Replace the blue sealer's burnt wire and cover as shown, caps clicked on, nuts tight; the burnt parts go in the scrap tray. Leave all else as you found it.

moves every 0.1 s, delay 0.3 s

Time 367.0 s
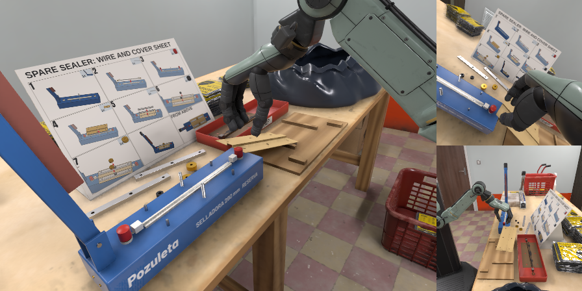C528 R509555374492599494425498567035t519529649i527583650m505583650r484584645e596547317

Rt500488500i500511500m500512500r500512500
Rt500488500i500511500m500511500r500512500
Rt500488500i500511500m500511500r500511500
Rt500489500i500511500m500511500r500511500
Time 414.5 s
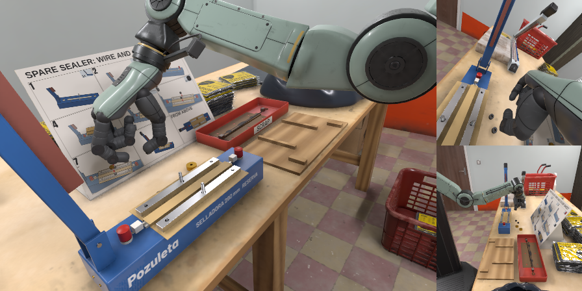C528 R458558353504600494415500447013t522534628i523579631m508552589r487548580e553517336

R500534500
R500527500501500500500
R500518500
hold
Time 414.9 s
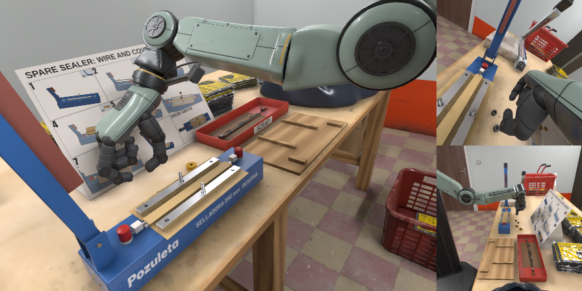C528 R457570354504600494420500440013t522534628i523578631m508552589r487548580e551514337

R500501500
hold
hold
hold
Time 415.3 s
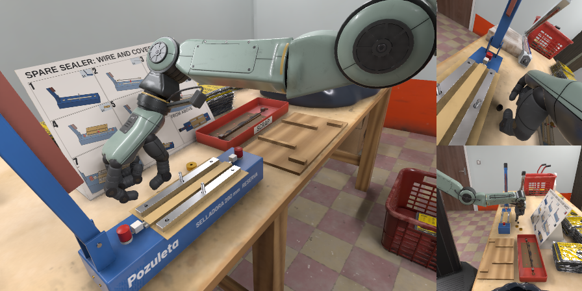C528 R457578354505600495420500440013t522534628i523578631m508552589r487548580e550513337

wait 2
R503505497
R505512494
R504514494
R502512496
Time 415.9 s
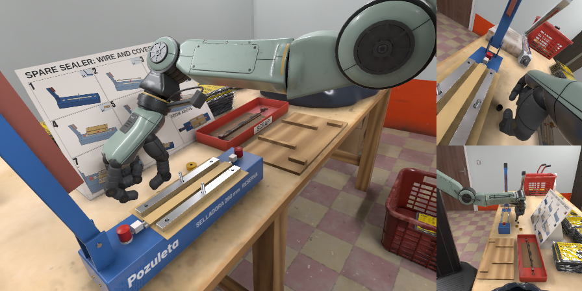C528 R457578354504600495420500440013t522534628i523578631m508552589r487548580e550514337

R501511498
R501511499
R500506500
R500502500
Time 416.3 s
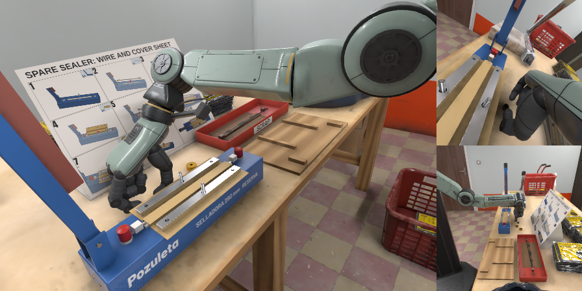C528 R459584352504600495420500440013t522534628i523578631m508552589r487548580e552516336

hold
hold
Rt500501500i500498500
Rt500505500i500495500
hold
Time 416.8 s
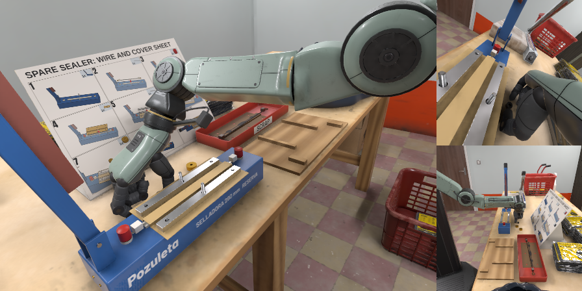C528 R459587351504600495420500440013t522534628i523578631m508552589r487548580e552516336

Ri500495500
Ri500495500
Rt500501500i500495500
Rt500502500i501495500
Rt500499499i500499499
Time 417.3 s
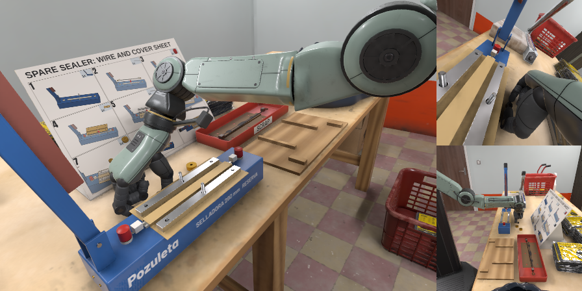C528 R459587351504600495420500440006t522538629i524574631m508552589r487548580e552516336

Rt501501498i501498498m500500499r500500498
Rt501504498i501496497m500500496r500500496
hold
Rt500505499i500495499m500500496r500500496
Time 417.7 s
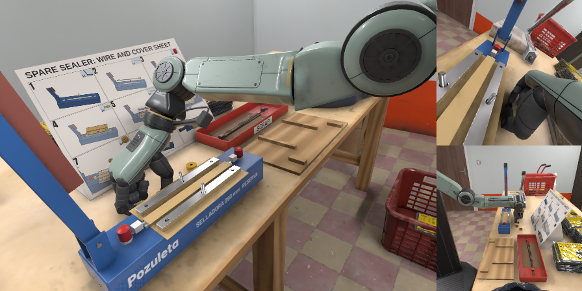C528 R459587351504600495420500440003t522539629i524569631m508552589r487548580e552516336

Rt500505498m500500496r500500497
Ri501494498m500500496r500500497
Rt501506498m500500496r500501497
Ri501494497m500500496r500501497
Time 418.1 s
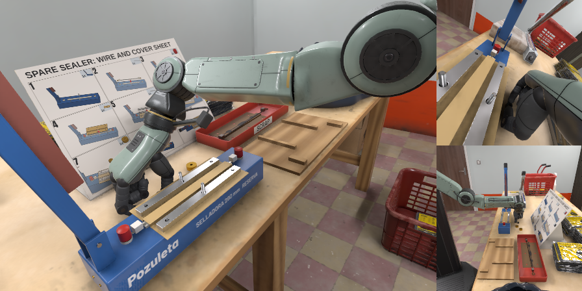C528 R459587351504600495420500440002t522539628i525569630m508553585r487548575e552516336

R500498500
R500496500m500500497r500501497
R500493500
R500490500m500501498r500501498
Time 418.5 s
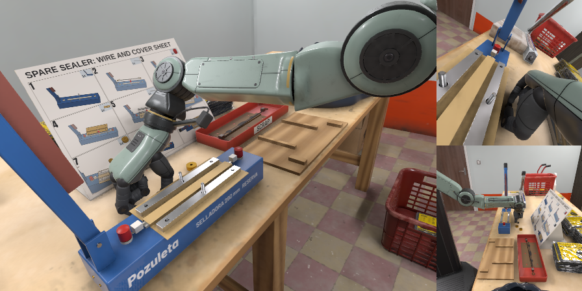C528 R459587351504600495420500440002t522540628i525568631m508553580r487549571e552516336

R501484500
R501477500m500501499r500502499
R500468500
R501460500
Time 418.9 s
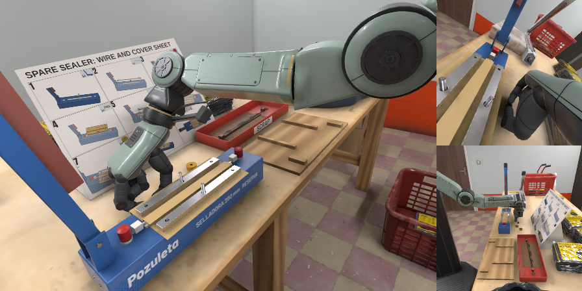C528 R459584352504600495420500440002t522540628i524568631m508553577r487550568e552516336

R504459499499502500500
R509464499499504500500
R518475498499506499500
R527485497500509499500
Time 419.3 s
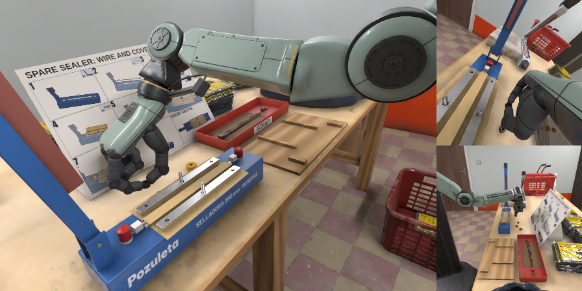C528 R459570351504600495420500440002t522540628i524568631m508554576r487552567e553518335

R531494497500511499500
R532501497499511499500
R526508498499509499500
R514513498499505499500
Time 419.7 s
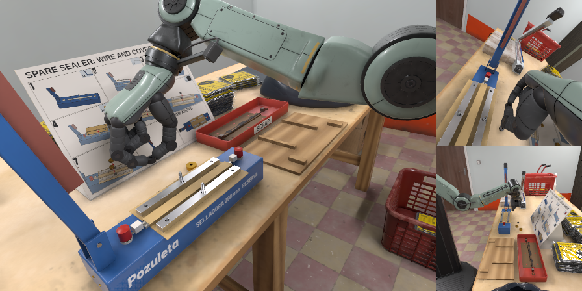C528 R466558350503600495415500448002t522540628i524568631m508554576r487552567e559525333

R505512499500502499500
hold
hold
hold
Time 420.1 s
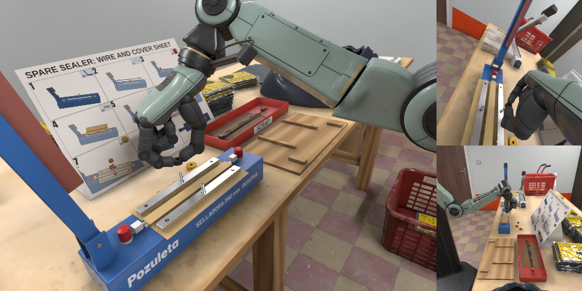C528 R477560349502600493409499459002t522540628i524568631m508554576r487552567e570533328

hold
hold
hold
R500504500
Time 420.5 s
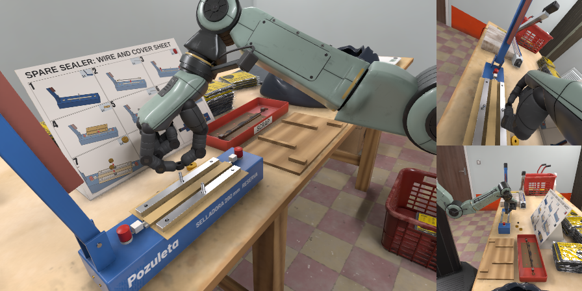C528 R477562349503600494409500460002t522540628i524568631m508554576r487552567e570534328

R500507500
R501507500
R500506500
R500506500
R500507500
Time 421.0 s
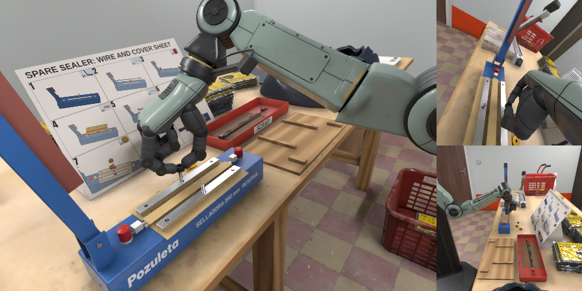C528 R477564349503600494409500460002t522540628i524568631m508554576r487552567e571534328

hold
R500504500
hold
hold
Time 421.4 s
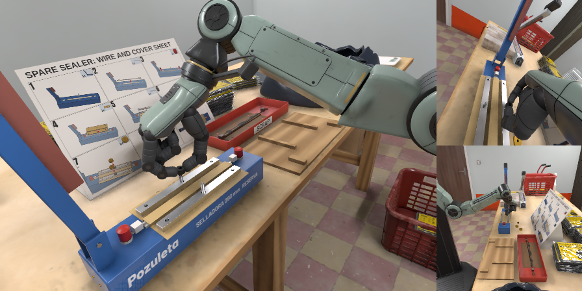C528 R477565349503600494409500460002t522540628i525568630m508554576r487552567e571534327

R501499500500500501500
hold
R501502500
R501507500
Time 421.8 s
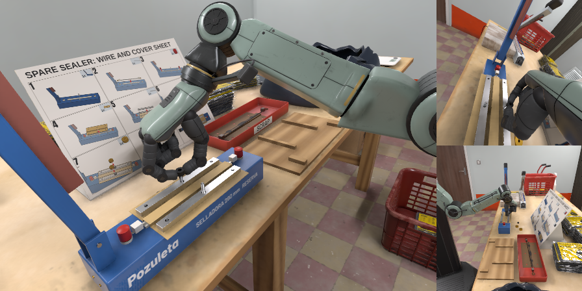C528 R477567349503600494409500460002t522540628i524568631m508554576r487552567e571535327

R501508500
hold
hold
hold
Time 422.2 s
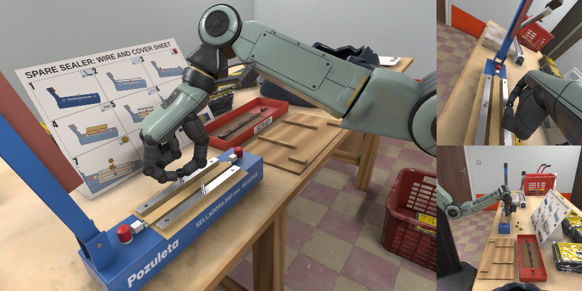C528 R477568349502600494409500460002t522540628i524568631m508554576r487552567e572535327

Rt501503499i501497498
Rt500499500i500499500
Ri500501500
Rt500499500
R500500500t500499500i500501500
Rt500498500
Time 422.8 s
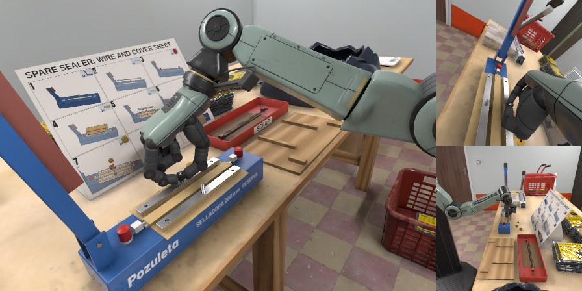C528 R477569349502600494409500460003t522540628i524569631m508554576r487552567e572535327

Rt500495500i499505499m500500501r500500501
Rt500495500i499508499m500499506r500498505
Rt500497500m500498509r500499506
Rt500500501i499503500m500498509r500499506
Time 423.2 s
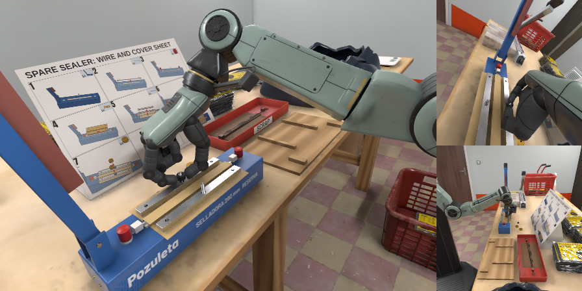C528 R477569349502600494409500460006t522538628i524571631m508554576r487552567e572535327

Rt500502500m500500507r500499506
Rt500502500i500499500r500498505
Rm500501503r500498504
hold
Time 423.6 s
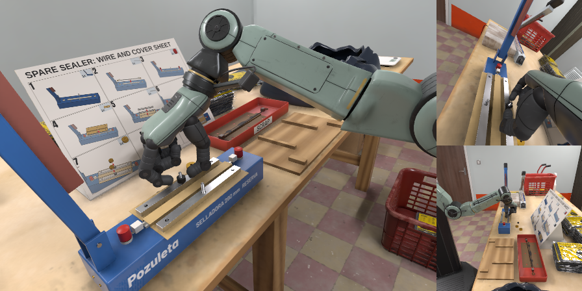C528 R477569349502600494409500460012t522534628i523578630m508552585r487551573e572535327

hold
R500491500t500499500i500501500r500500501
R499482501
R494476505500501500500
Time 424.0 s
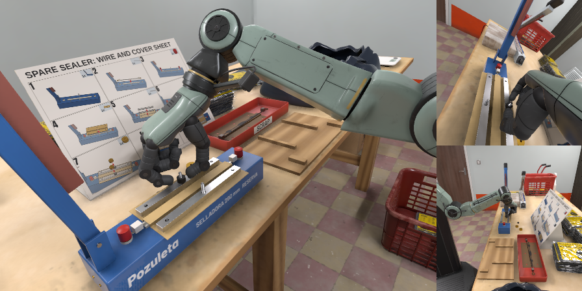C528 R477569349502600494409500460011t522535628i523578630m508553589r487548579e572535327

R489476510500502500500
R481481517500504500500
R475489523500505499500
R473500525500505500500
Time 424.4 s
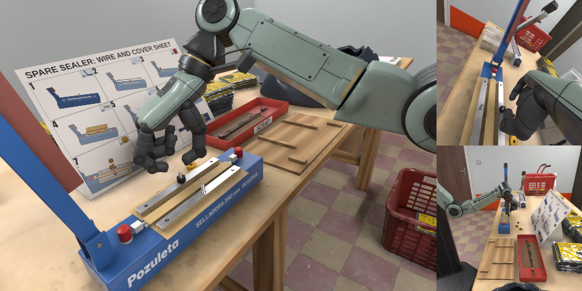C528 R475561350502600494408499461012t522535628i523578630m508553589r487548580e570534328

R476510522500504500500
R483519516500503501500
R490526510500503501500
R496532504
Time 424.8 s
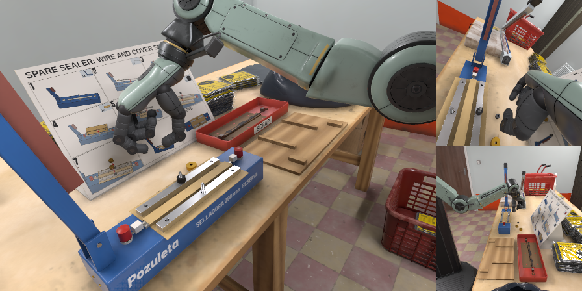C528 R465558360503600493406500467012t522534628i523579630m508553589r487548580e561525334

R499535501
R500531499501500501500
R500523499
R500512499
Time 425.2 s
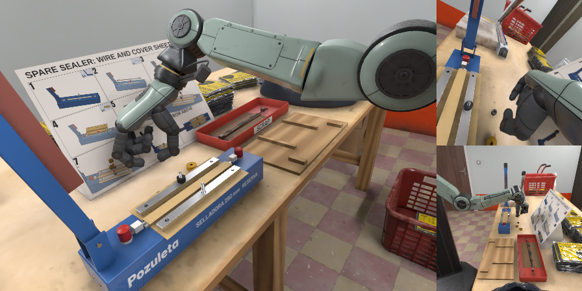C528 R461570364503600492405500470012t522534628i523579630m508553589r487548580e559522337

hold
hold
hold
hold
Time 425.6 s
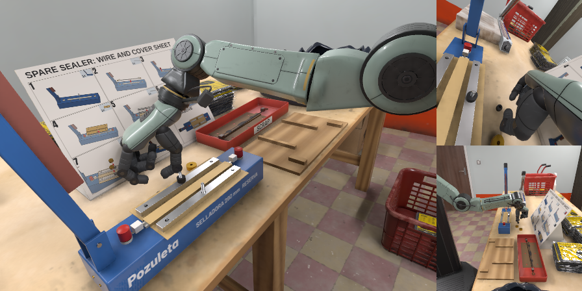C528 R461578364502600493405500470012t522534628i523579630m508553589r487548580e559523336

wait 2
R502506496
R503512492
R502514493
R501512496
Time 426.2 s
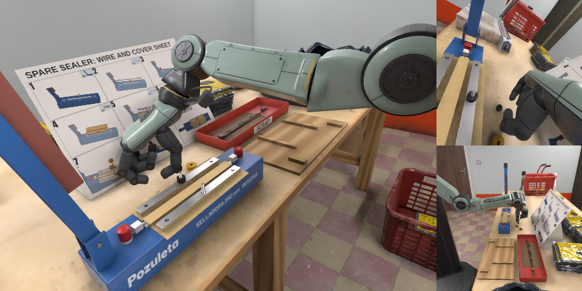C528 R461578364502600493405500470012t522534628i523579630m508553589r487548580e559523336

R501512498
R501511499
R501507500
hold
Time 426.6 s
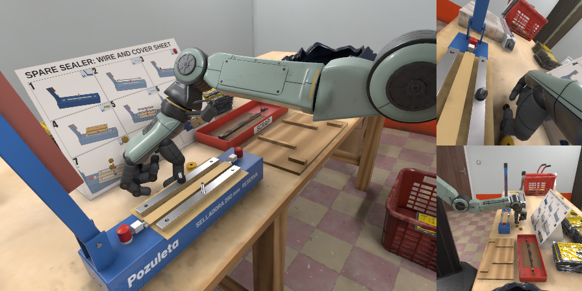C528 R461584361502600493405500470012t522534628i523579630m508553589r487548580e561525334

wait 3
Rt500503500i500497500
Rt500505500i500496500
Ri500496500
Ri500496500
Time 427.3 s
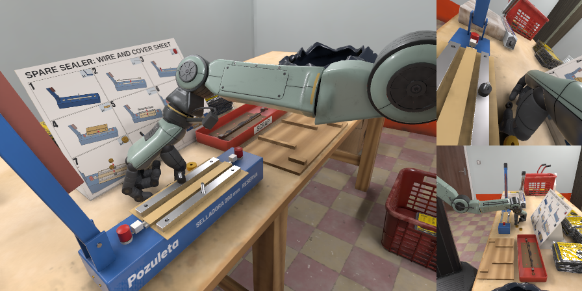C528 R462587361502600493405500470012t522534628i523578630m508553589r487548580e561525334

Ri500496500
Rt500501500i500495500
Rt500502500i500495500
Rt500499500i501500500
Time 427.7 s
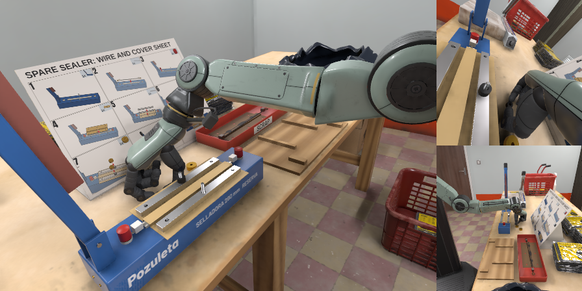C528 R462587361502600493405500470005t522539628i524573630m508553589r487548580e561525334

Rt500501499i500499499m500500499r500500499
Rt501503498i501497498m500500496r500500496
Rt501505498i500495498
Rm500500496r500500496
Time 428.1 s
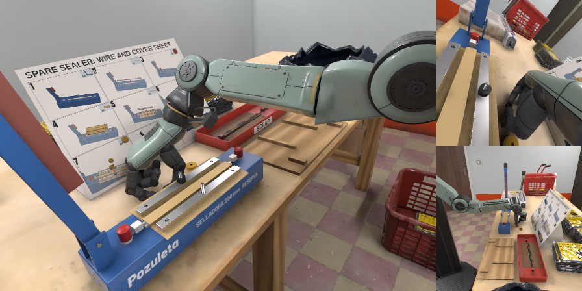C528 R462587361502600493405500470004t522539629i524571631m508553589r487548580e561525334

Rt501506498i501495498m500500496r500500497
Rm500500496r500500497
Rm500500496r500500497
Rm500500496r500501497
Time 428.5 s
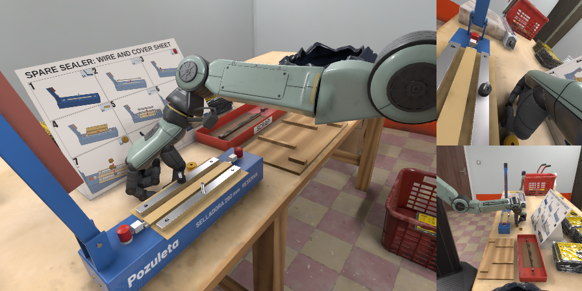C528 R462587361502600493405500470002t522540628i524570630m508553585r487548575e561525334

Rm500500496r500501497
R500499500
R500497500m500501497r500501497
R500494500
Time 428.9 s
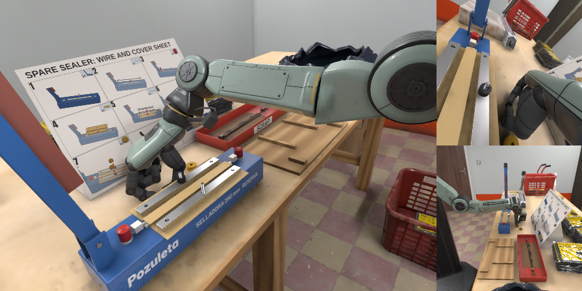C528 R462587361502600493405500470002t522541628i525570630m508553579r487549571e561525334

R500492500
R500487500r500502499
R500480500
R500471500
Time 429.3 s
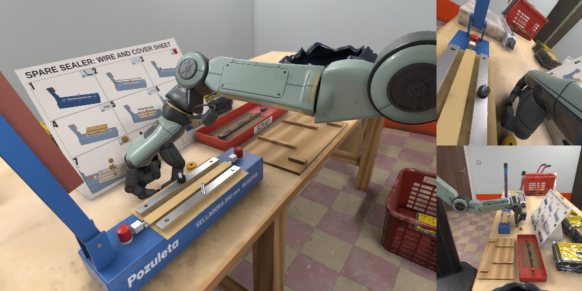C528 R461585361502600493405500470002t522541628i525570630m508554576r487550568e561525334

R501461499
R503458497
R508462494500499500500
R516471488500498499500
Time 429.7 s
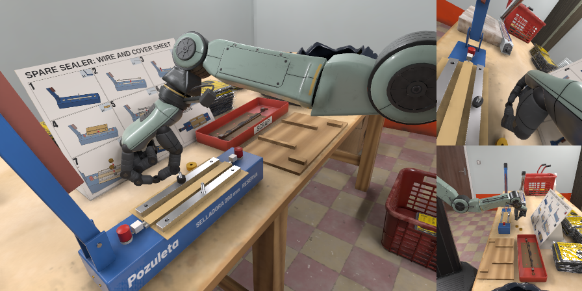C528 R461575361502600493405500470002t522541628i525570630m508554576r487552567e561525334

R525480480499497499500
R533490473499496499500
R539497469500495499500
R539501468499495499500
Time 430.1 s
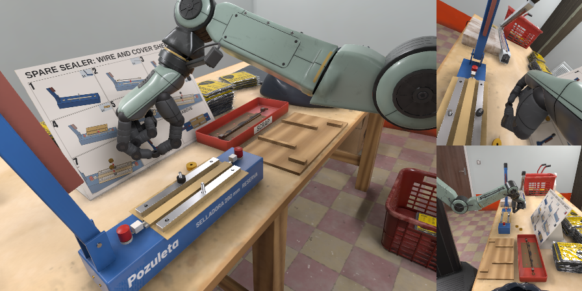C528 R466559357501600494405499468002t522541628i525570630m508554576r487552567e562527333

R534504472499495499500
R525508480
R513514489499498499500
R505513495
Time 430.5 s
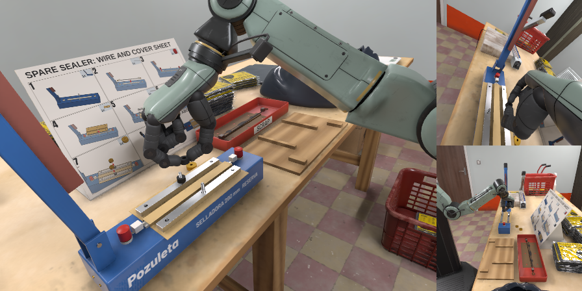C528 R482558344501600494407499462002t522541628i525570630m508554576r487552567e573536325

R502507499
hold
R500500500500500499500
hold
